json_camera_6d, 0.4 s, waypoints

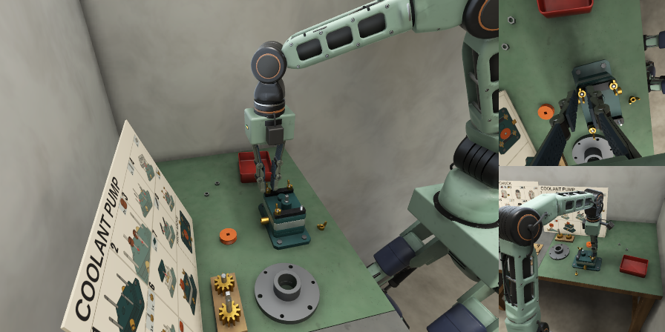R 45 39 707, 2 84 54, 97 -14 18, 18. Base. Camera 522, -2 -84 -54
{"arm": {"position": [0.045, 0.039, 0.707], "rotation": [-0.230, -0.523, 0.821, 0.973, -0.141, 0.182], "gripper": 0.018}, "base": [0.000, 0.000, 0.000]}

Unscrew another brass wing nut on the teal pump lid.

{"arm": {"position": [0.045, 0.039, 0.707], "rotation": [-0.230, -0.523, 0.821, 0.973, -0.141, 0.183], "gripper": 0.000}, "base": [0.000, 0.000, 0.000]}
